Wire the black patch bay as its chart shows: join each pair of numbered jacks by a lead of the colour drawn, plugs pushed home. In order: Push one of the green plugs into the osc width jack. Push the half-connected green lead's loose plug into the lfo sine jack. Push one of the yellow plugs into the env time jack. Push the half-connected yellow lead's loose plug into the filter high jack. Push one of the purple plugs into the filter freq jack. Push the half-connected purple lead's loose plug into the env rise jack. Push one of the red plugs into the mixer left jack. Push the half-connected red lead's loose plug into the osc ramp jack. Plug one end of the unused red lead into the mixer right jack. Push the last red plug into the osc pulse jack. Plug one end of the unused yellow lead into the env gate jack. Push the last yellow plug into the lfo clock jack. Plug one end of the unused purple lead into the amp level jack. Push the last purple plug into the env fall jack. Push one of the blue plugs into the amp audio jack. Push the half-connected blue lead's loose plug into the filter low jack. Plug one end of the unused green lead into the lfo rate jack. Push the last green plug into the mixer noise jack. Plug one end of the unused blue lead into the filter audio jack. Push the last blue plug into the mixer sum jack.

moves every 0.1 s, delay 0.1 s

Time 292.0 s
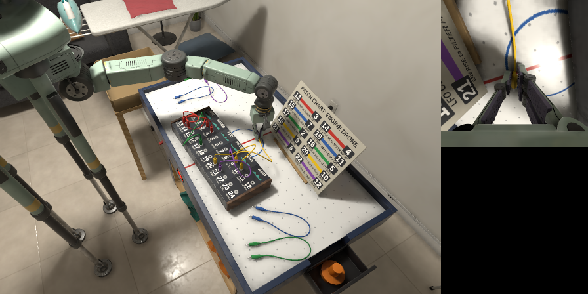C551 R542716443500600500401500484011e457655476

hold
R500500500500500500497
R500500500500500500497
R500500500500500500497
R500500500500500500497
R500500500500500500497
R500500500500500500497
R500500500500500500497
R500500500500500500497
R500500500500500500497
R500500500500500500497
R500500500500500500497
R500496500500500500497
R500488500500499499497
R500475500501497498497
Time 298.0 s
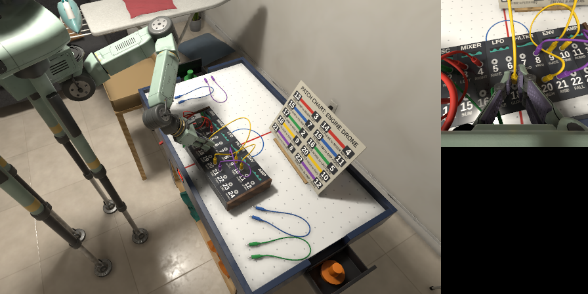C551 R488698415558579520533500406011e448631491

R497504499494501517500
R497503498494501515500
R499503499496500510500
R500502499498500505500
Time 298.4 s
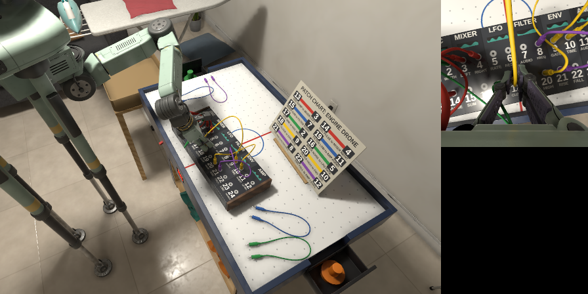C551 R487698415539591514533500405011e446634495

hold
R499502499
hold
hold
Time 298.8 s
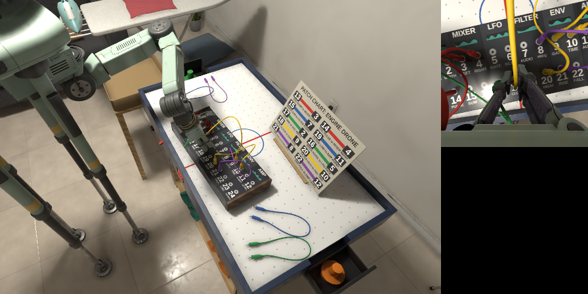C551 R488698415536592513533500406011e446635495

hold
R500504499499500501490
R500506499
R501509500
R501512500
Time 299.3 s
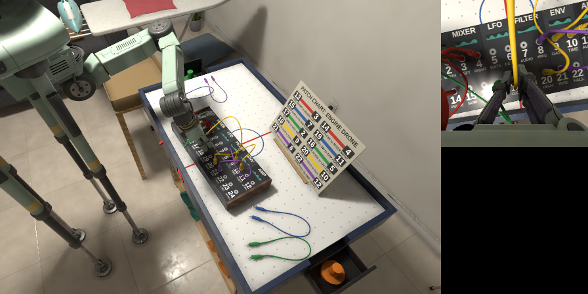C551 R487698415536592513533500406011e446635495

R501515500
R501518500
R501521500
R502522500
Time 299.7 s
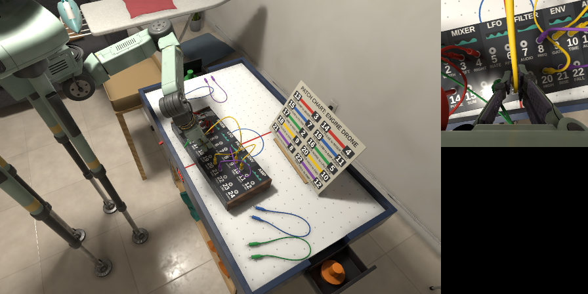C551 R487699415536592513533500406011e447635495

hold
hold
R507512502500500499500
hold
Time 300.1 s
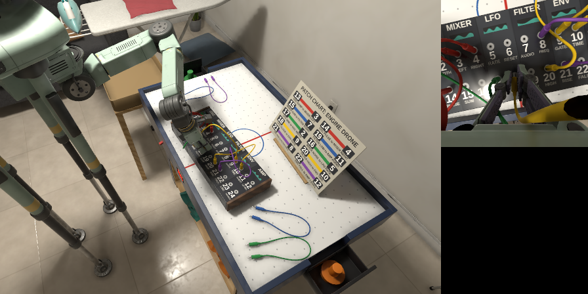C551 R486702414535593512533500406011e447636495

hold
hold
R507505502
R507499502
R506496502
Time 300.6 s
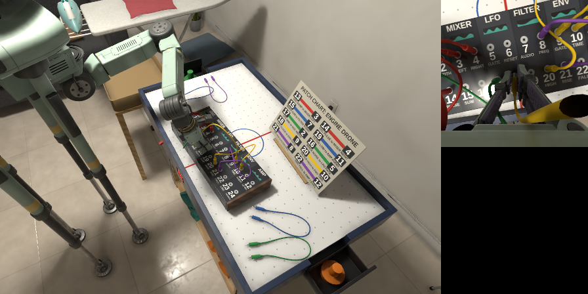C551 R487702414535593513533500405011e447636495

R502494501
hold
hold
hold
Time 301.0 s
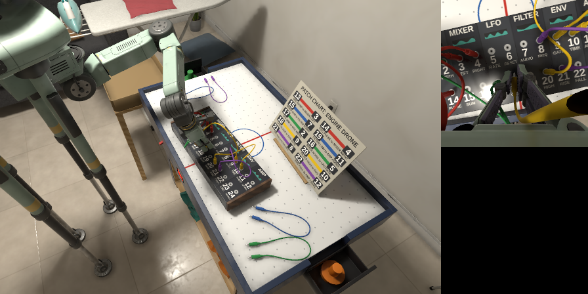C551 R488700415536593512533500406011e447635495

hold
R500492500500501500500
R500483500500502501500
R500470500501504502500
R500458500502506502500
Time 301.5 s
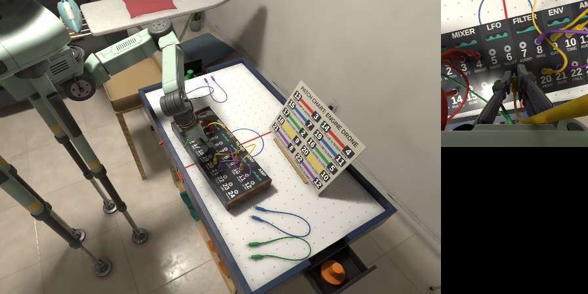C551 R488697415536593512531500405011e446634496

R501445499502507502500
R501437500503509503500
R506438502504512505500
R512447506505516506500
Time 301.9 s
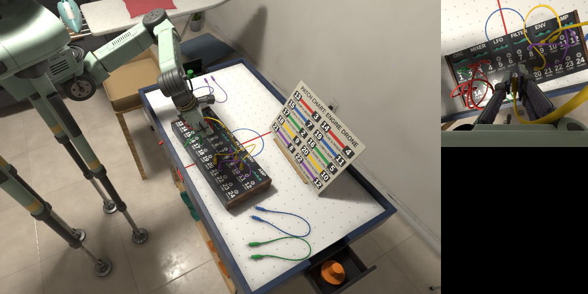C551 R488675415533594511522504402011e443624495

R524459513506524508500
R535472519506531509500
R546486525507537511500e508512496
R554493530506543511500
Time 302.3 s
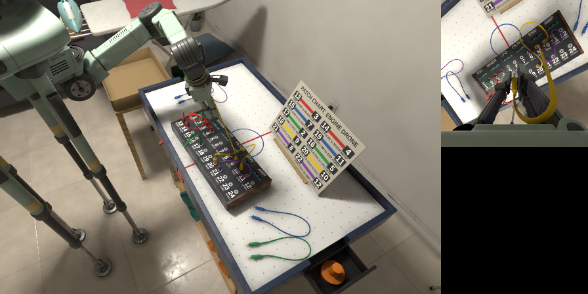C551 R497658420525596509489512401011e442619493

R555496532505545511500
R555498533504545510500
R551505530502542509500
R547512527500540508500
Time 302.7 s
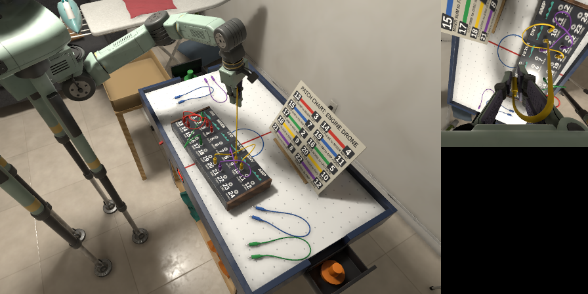C551 R519656432512599506432512428011e448624487

R535523522499533506500
R525535517498525504500
R514551511498518503500
R506563504499512502500
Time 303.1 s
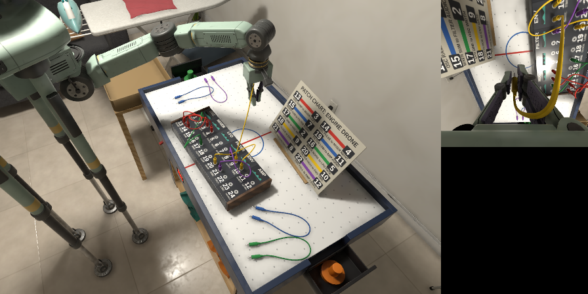C551 R534666441503600501406504467011e453630478

R502569500500509502500
R500563499500507501500
R500552500500505501500
R500540501
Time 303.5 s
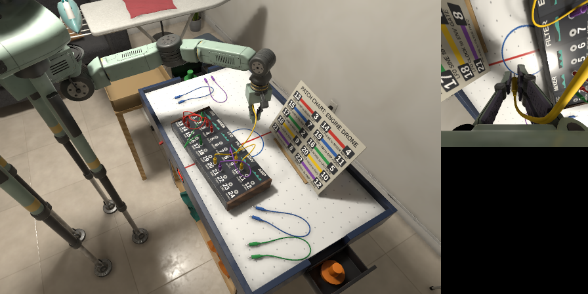C551 R535692442500600500402501482011e455643482

R500526500500501500500
R500515500
R500506500
hold
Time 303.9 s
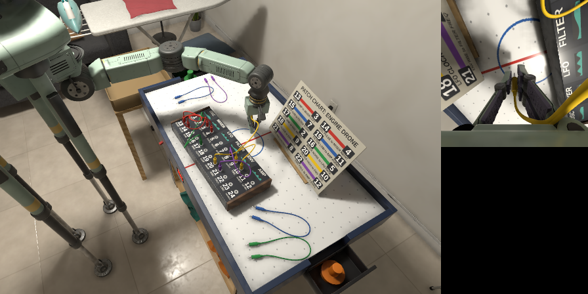C551 R535704442500600500401500484011e455650483

hold
hold
R500501499
R500504498
R500508496
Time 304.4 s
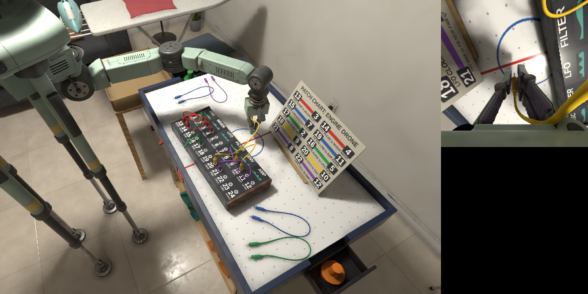C551 R535705442500600500401500484011e455650483

R501511495
R501511493
R501510493
R501509492
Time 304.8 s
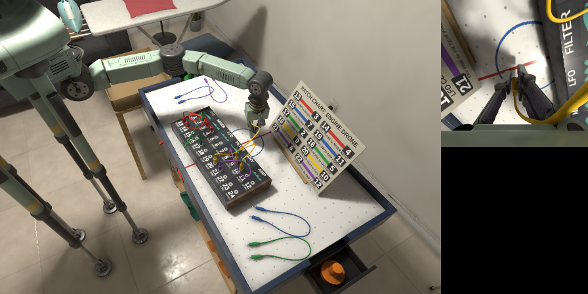C551 R536709439500600500401500484011e455652482

R501510492
R501511493
R501511495
R501509497
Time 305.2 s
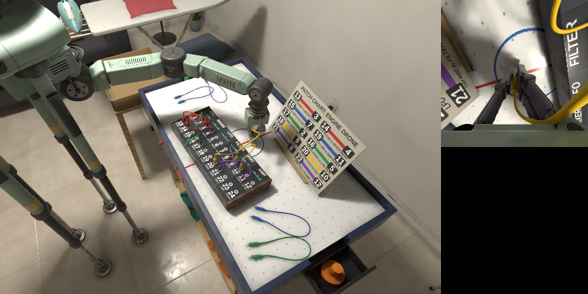C551 R536714437500600500401500484011e456654479

R501508497500500500515
R501509498
hold
hold
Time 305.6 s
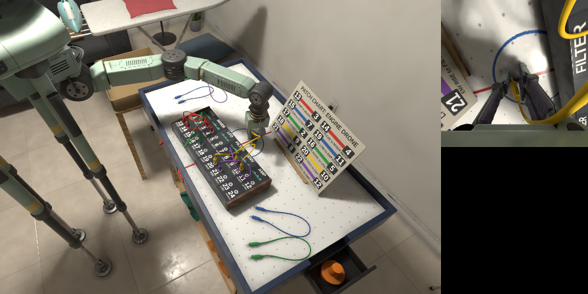C551 R536716436500600500401500484021e456655478

R500498500
R500490500
R500480500
R500472500
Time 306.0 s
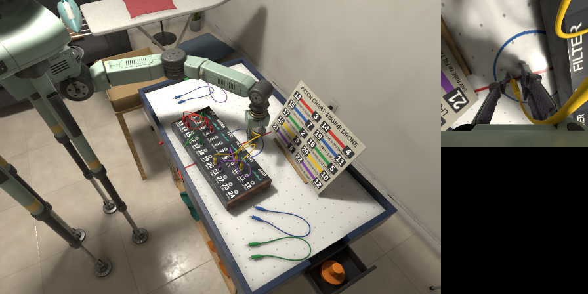C551 R536714436500600500401500484026e456655478

R500473500
R500482500
hold
R500500500
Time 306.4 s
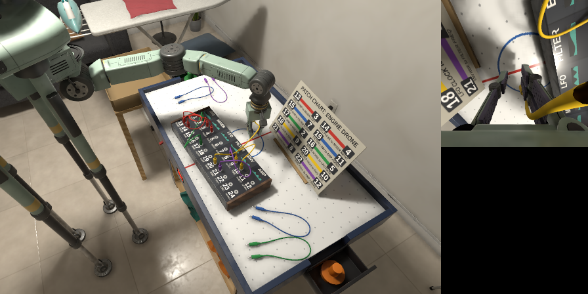C551 R536705436500600500401500484026e456650478

hold
hold
hold
hold
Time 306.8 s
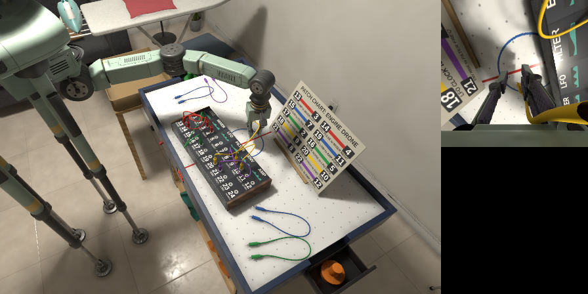C551 R536705436500600500401500484026e456650478

R500497500500495500500
R500493501500488500500e501501499
R500491502500478500500
R500492504500470500500
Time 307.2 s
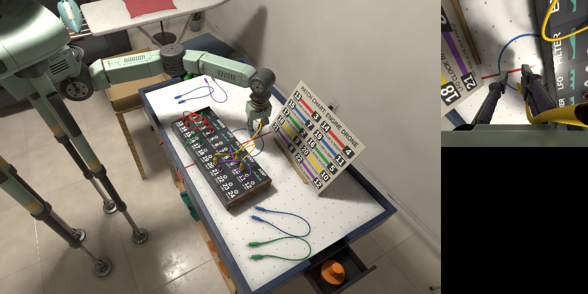C551 R536703436500600500404500473026e456649478

R500493506500461500500
R499494508500454500500
R498497509500450500500
R498499509500451500500
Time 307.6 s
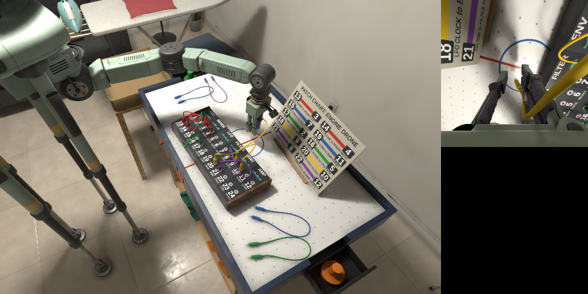C551 R536700439500600500435500424026e456648479

R497500509500450500500
R497500510500451500500
R497500510500450500500
R496500509500451500500
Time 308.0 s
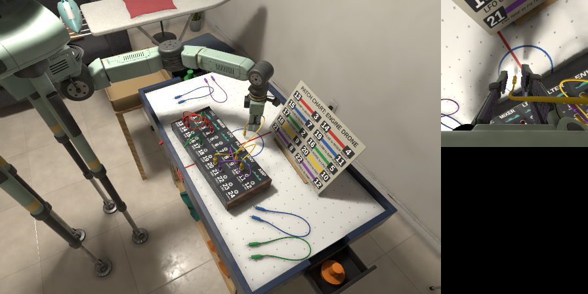C551 R535700443500600500500500400026e455648483

R496500509500451500500
R496500510500451500500
R496500510500450500500
R495500510500450500500e494504511
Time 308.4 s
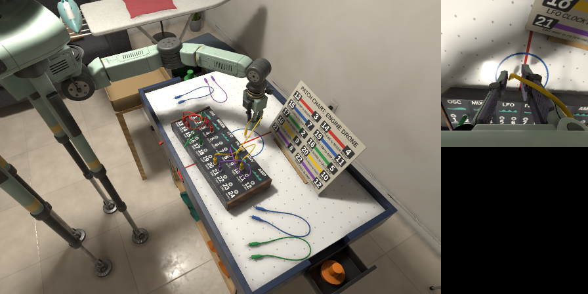C551 R533700447500600500565500424026e453648487

R495500509500450500500
R494501508500450500500
R495501508500451500500
R495504507499453500500
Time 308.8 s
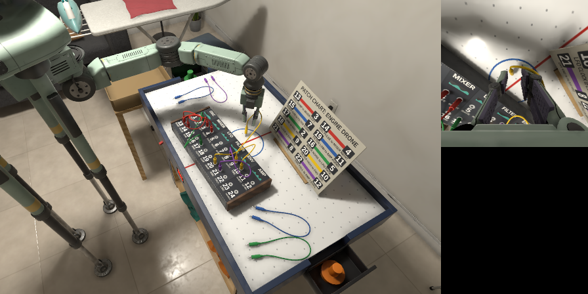C551 R531700450500600500599500485026e451649491

R496507506499459500500
R497509504500467500500
R498509502500476501500
R499508501500486501500
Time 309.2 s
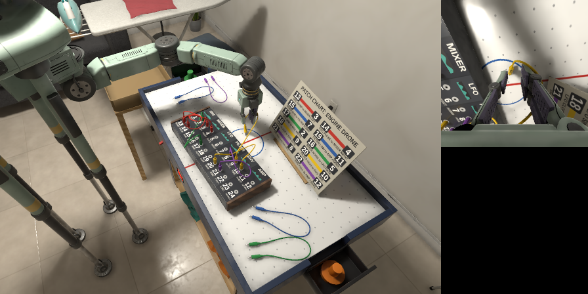C551 R529703452501600500592499538026e449650494

R500505500500494500500
hold
hold
R499502501497505501500
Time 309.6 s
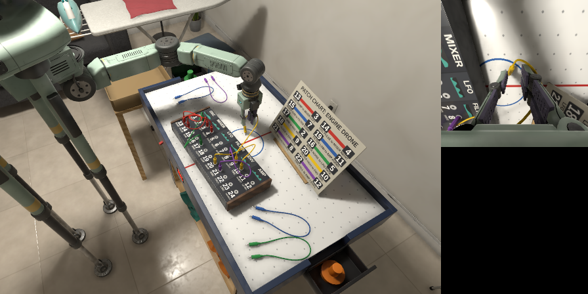C551 R529705452500600500589500546026e449651494

R498504502495510502500
R498505503494513502500
R498504502494513502500
R498507501494511502500
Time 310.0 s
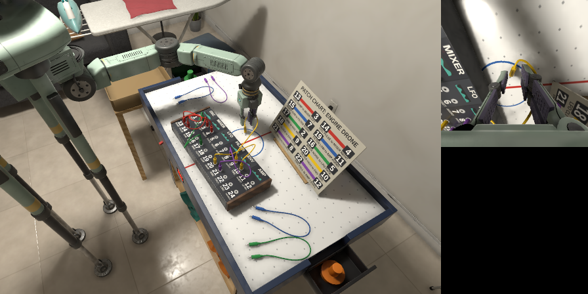C551 R529706453498600493594504533026e449653495

R498509501495510502500
R498510501495510501500
R498510500496509501500
R498511500497505501500
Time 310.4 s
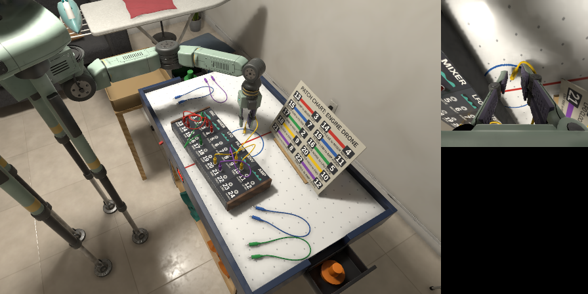C551 R528710454494599486598509518026e448656496

R499511499499502500500
R500508499
hold
hold
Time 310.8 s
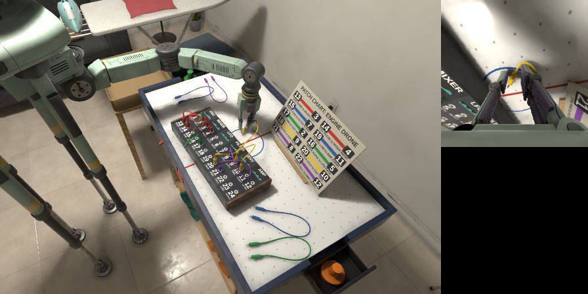C551 R527714453493599485598509515026e448659496

R500500500500500500481
hold
hold
hold
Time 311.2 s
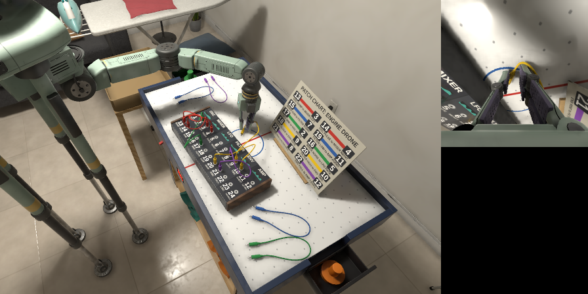C551 R527714453493599485598509515016e448659496

hold
hold
hold
hold
R500500500500500500522
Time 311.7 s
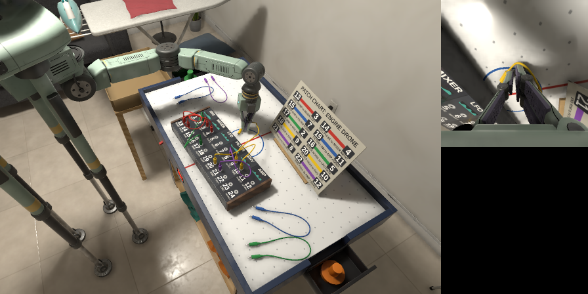C551 R527714453493599485598509515004e448659496

hold
hold
hold
hold
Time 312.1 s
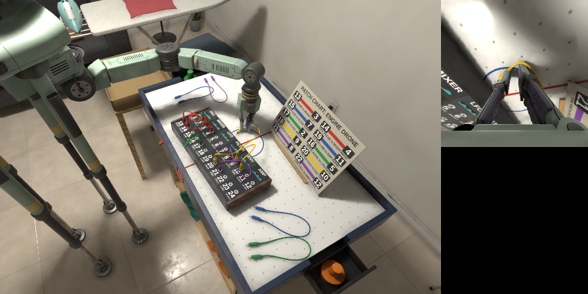C551 R527714453493599485598509515016e448659496

hold
R500497501
R500492501
R501485503
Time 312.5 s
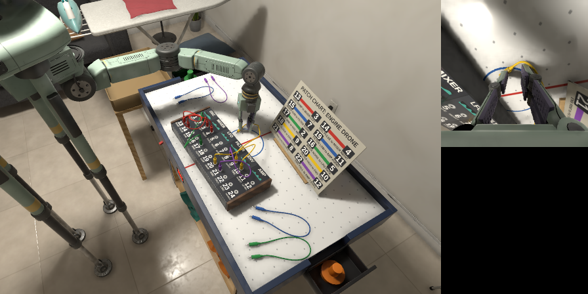C551 R527713453493599485598509515026e448659496

R502478504
R502476504
R501480502
R501489501
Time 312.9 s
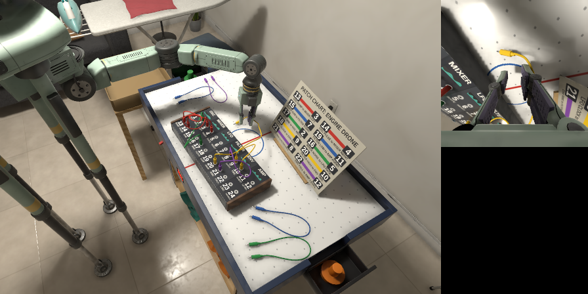C551 R528705455493599485598509515026e448654496

hold
hold
hold
hold
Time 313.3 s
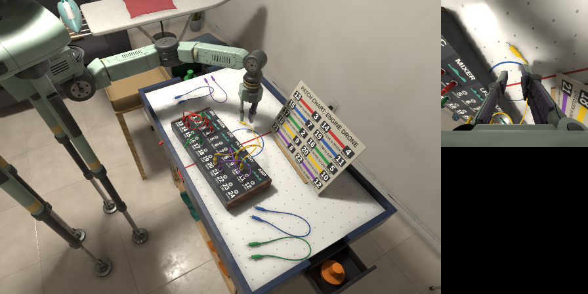C551 R528702455493599485598509515026e448653496

hold
hold
R500501500
hold
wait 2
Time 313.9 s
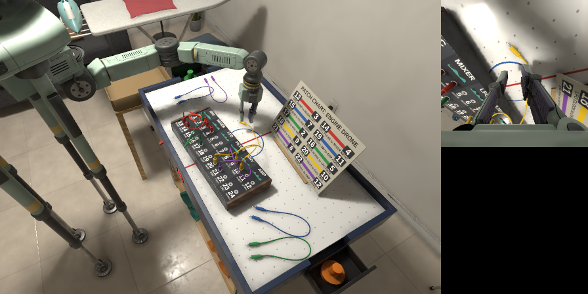C551 R528703455493599485598509515026e448653496

R500498500500505499494
R500496501500511498500
R500495502500520497500
R500495503500529495500
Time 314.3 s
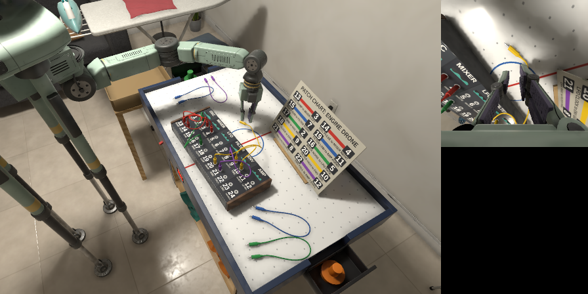C551 R528702455493599486600507505020e448653496

R501496504500538494500e499500501
R501497505500544493500e500502501
R501499505500547494500
R500500505501548494500
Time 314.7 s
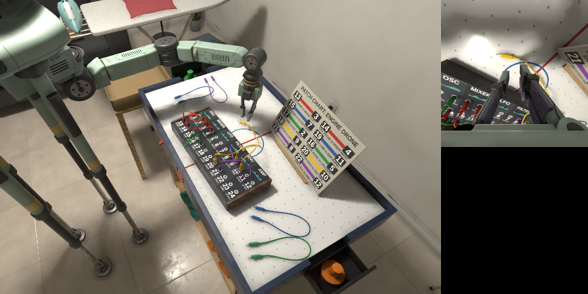C551 R528700457495599489587499451020e448652496

R500498505501548494500
R500499505501549495500
R500500505502548495500
R500501504502547496500
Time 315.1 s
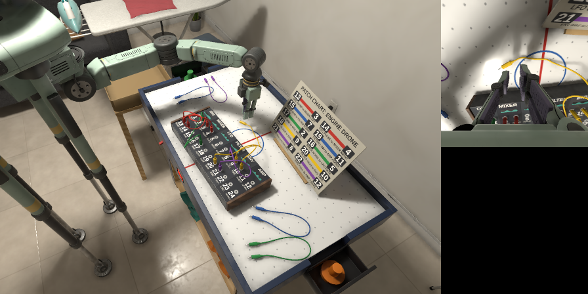C551 R528700459497600493536495407020e448652497

R499502504502547496500
R499504503502546497500
R499507502502541498500
R499509502502533499500
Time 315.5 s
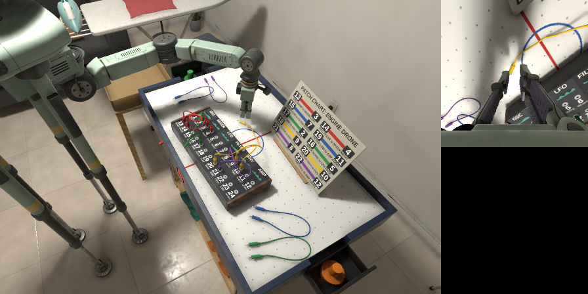C551 R528701460499600498471498404020e447651498

R499510501501523499500
R499508500501515499500
R499504500500507500500
hold
